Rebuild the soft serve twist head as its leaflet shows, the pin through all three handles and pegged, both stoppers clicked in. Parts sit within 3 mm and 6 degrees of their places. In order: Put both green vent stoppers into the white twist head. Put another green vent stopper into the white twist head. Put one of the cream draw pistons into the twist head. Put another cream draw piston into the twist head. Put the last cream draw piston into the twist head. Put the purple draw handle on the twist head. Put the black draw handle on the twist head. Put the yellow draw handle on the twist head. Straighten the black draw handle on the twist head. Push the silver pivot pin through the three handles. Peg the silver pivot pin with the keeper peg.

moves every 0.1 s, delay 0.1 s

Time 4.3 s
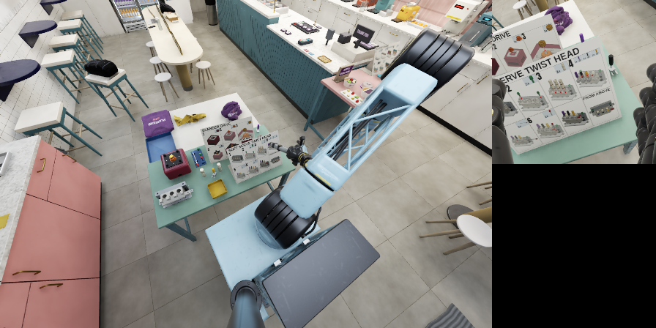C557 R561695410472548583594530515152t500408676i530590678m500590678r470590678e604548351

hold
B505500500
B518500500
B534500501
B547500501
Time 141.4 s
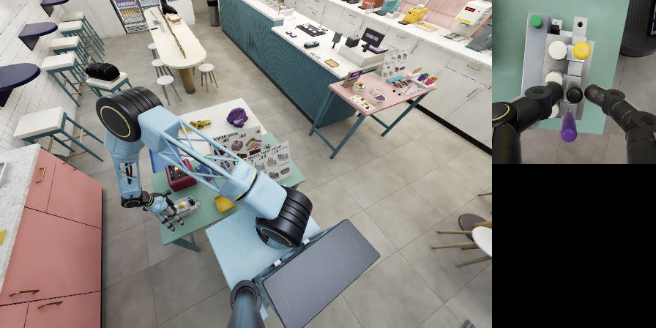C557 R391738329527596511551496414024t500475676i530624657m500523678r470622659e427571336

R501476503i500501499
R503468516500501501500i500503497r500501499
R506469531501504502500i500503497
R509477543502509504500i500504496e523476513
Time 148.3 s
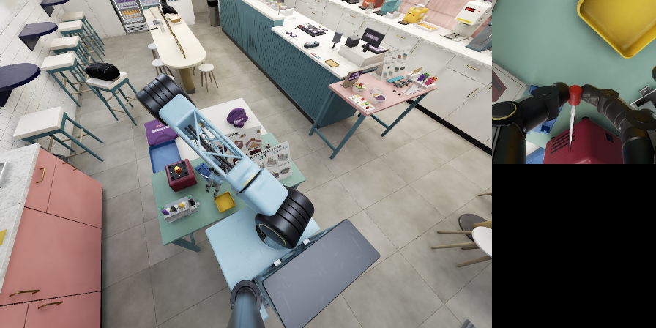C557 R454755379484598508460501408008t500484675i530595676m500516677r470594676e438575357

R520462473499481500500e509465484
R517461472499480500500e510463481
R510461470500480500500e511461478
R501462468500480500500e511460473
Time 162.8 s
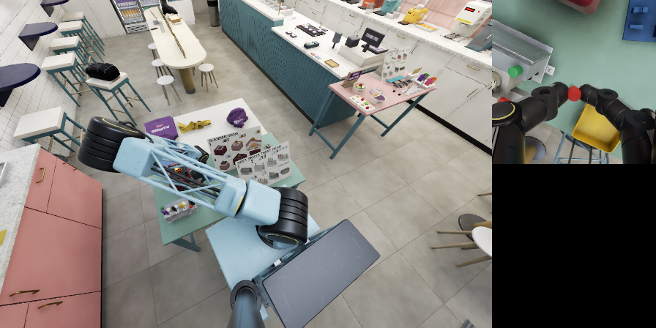C557 R424743371480598492563519575009t500483675i530606672m500514677r470595676e416578316

R495491474504482506500e498491479
R494491473506482506500e497493474
R494492473507483506500e496495470
R495492473508483506500e495497466
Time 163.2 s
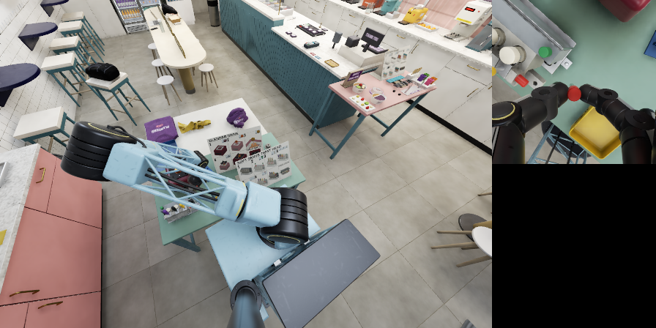C557 R422739362475597493543517589009t500483675i530606672m500514677r470595676e415576309

R495493474509483506500
R495493473510484505500
R494495470511485505500
R493496467510486504500
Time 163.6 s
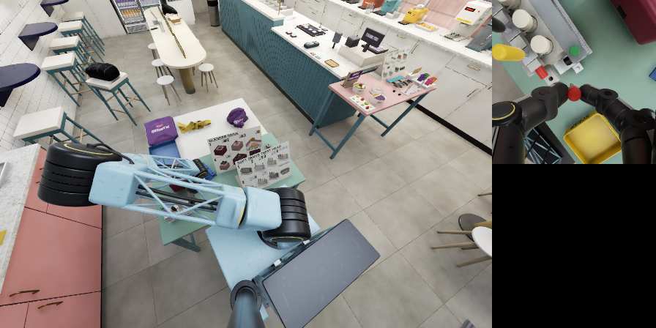C557 R419736349468595500518506598009t500483675i530606672m500514677r470595676e413575289

R494502470506491503500
R495507477503496501500
R497507488
R499503495
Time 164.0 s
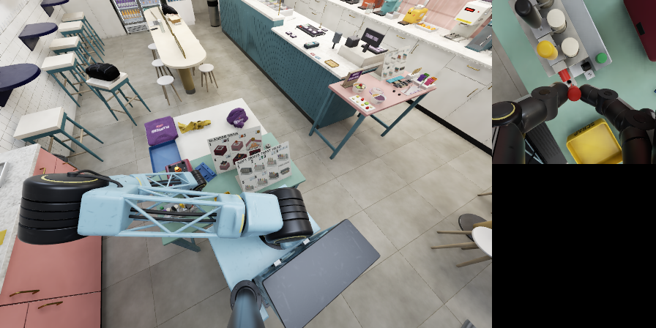C557 R416738340466594503509500600009t500483675i530606672m500514677r470595676e412578278

hold
hold
hold
R500500499501500500500
R500502498504500499500
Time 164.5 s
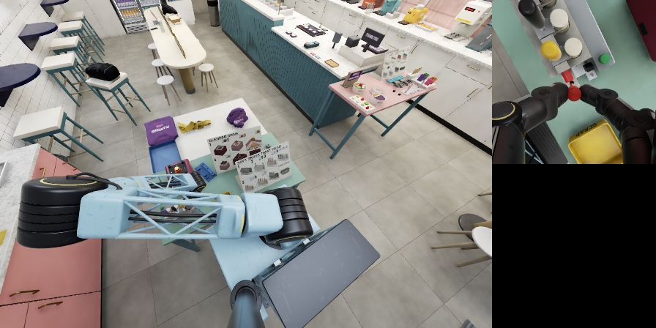C557 R416738340466594503509500600009t500483675i530606672m500514677r470595676e412578276

R500504497505500499500
R500505498
R500505500
R500506501
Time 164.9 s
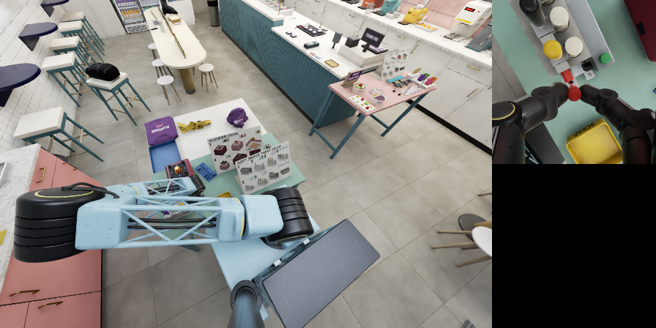C557 R416739339467594508509495599009t500483675i530606672m500514677r470595676e411581271

R500506500
R500506499
R501506500
R501506501
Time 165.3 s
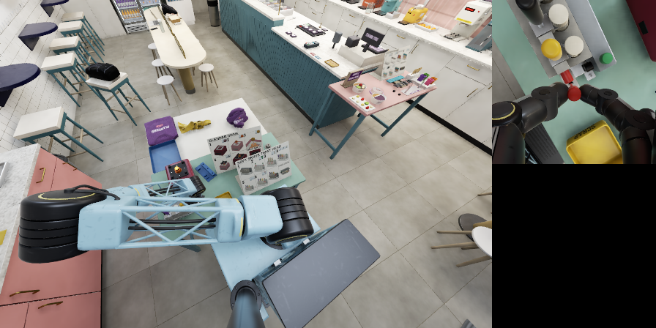C557 R416742339466594508509495599009t500483675i530606672m500514677r470595676e410583271

R500505500e498508497
R499505500
R500506500
R500506500
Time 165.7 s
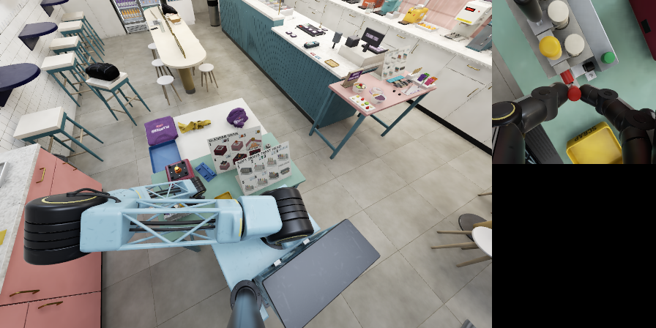C557 R416744339466594508509495599009t500483675i530606672m500514677r470595676e409586270

R501506500
R500506500
R500506500
R500506500
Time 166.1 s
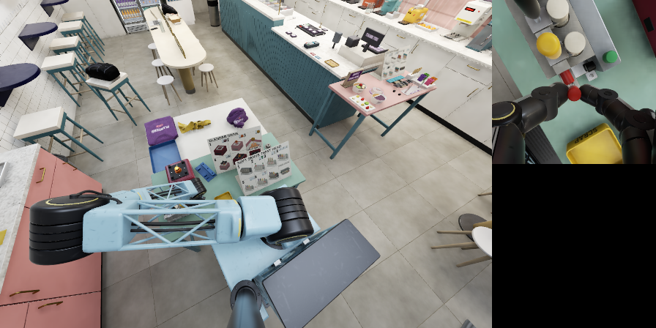C557 R416747339466594508509495599009t500483675i530606672m500514677r470595676e408590271

R501506500
R501506500
R500506500
R500506500
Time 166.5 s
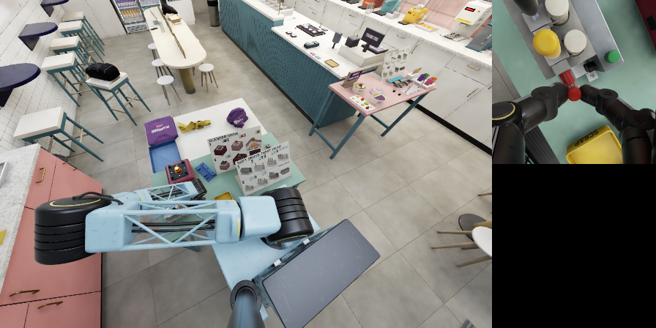C557 R416749339467594508509495599009t500483675i530606672m500514677r470595676e408592271

R500505500
R500505500
R500505500
R501504500
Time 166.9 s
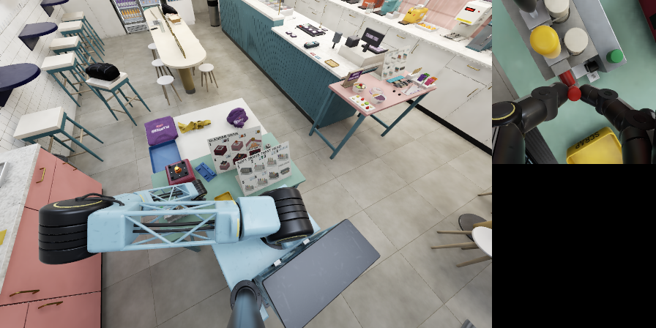C557 R416751339466594508509495599009t500483675i530606672m500514677r470595676e407594271

R501502500
hold
R500500500
hold
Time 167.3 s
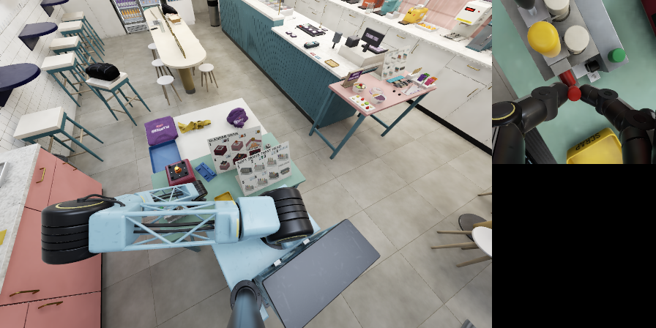C557 R416753339466594508509495599009t500483675i530606672m500514677r470595676e407596271

hold
R500500500
R500501500
R500502500
R500500500
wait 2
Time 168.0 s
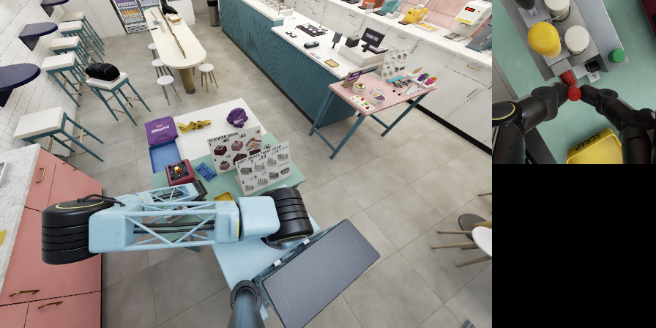C557 R416753339466594508509495599009t500483675i530606672m500514677r470595676e407596271

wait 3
Rt500521490m500465481
Rt500509497i500501500m500484494
Rt500499500m500499500
R501500500m500501500
Ri500500501
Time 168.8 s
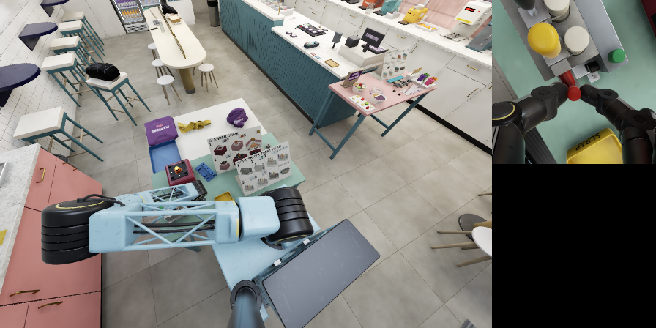C557 R416753339466594508509495599010t500482675i530606672m500515678r470595676e407595271

R500498500t500500499m500500499
R500488500t500498499m500501499
R501475500t500493500i500504497m500506500r500507497
R504462500t500487501i500508494m500512500r500517491
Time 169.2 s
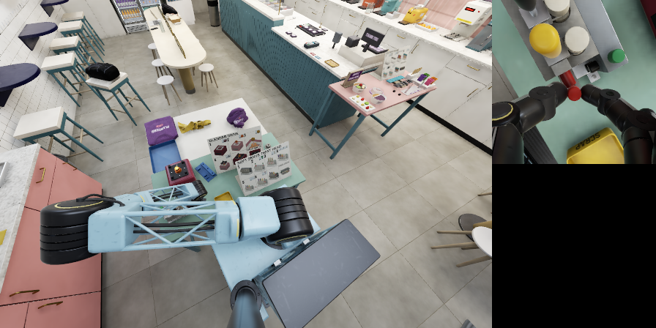C557 R416751339467594508509495599014t500480675i530606672m500517677r470595676e407594271

R508453498t500486501i500515489m500513500r500517490
R510450498t500489501m500511501r500515490
R512453497t500494501i500510492r500512491
R510462498i500505496r500512491
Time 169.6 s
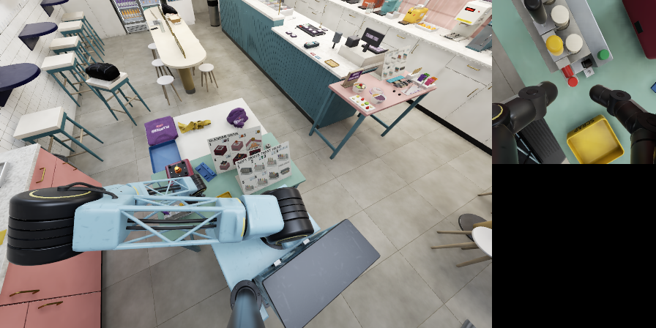C557 R419734338466594508509495599040t500467675i530616665m500530678r470612667e413575270

R508472498t500499500i500505496m500501500
R504485500r500505496
Ri500505496r500502498
R500500500i500504496
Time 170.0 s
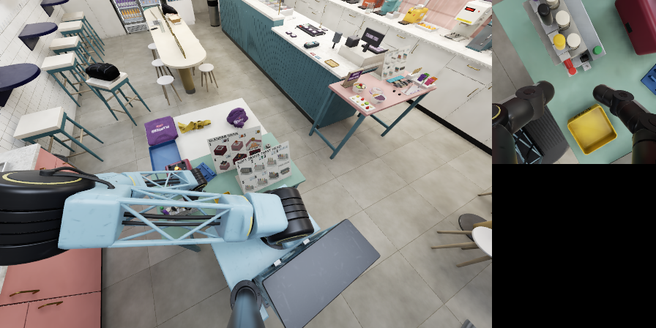C557 R422721338466594508509495599045t500465676i530621661m500533678r470624658e420562270

hold
Rr500503497
hold
hold
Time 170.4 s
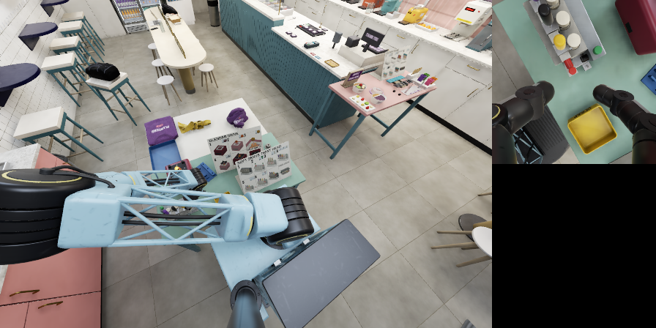C557 R422721338466594508509495599045t500465676i530624657m500533678r470621660e420562270

hold
hold
hold
hold
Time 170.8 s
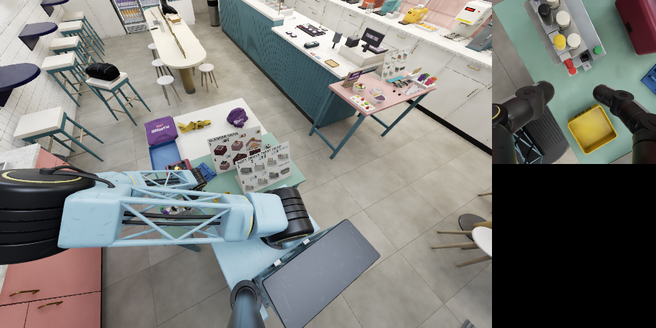C557 R422721338466594508509495599045t500465676i530624657m500533678r470622660e420562270

hold
hold
hold
hold
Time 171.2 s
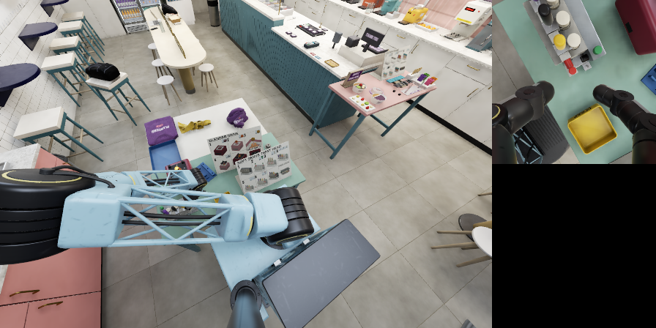C557 R422721338466594508509495599045t500465676i530624657m500533678r470622660e420562270

done
